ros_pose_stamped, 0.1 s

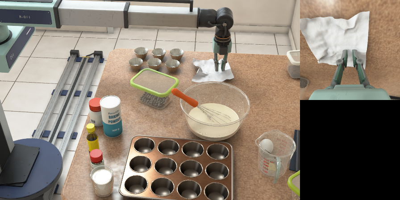R 1015 25 936, 0 1 -100, 99 14 0, 14. Base. Camera 933 -1505 1988, -11 77 -63, 99 12 -3
pose: {position: {x: 1.0151, y: 0.0250, z: 0.9359}, orientation: {x: -0.657, y: -0.754, z: -0.002, w: 0.002}}
gripper: {position: 0.0143}
base: {forward: 0.0000, left: 0.0000, turn_left: 0.000}

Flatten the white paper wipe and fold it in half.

pose: {position: {x: 1.0157, y: 0.0242, z: 0.9109}, orientation: {x: -0.657, y: -0.754, z: -0.002, w: 0.002}}
gripper: {position: 0.0273}
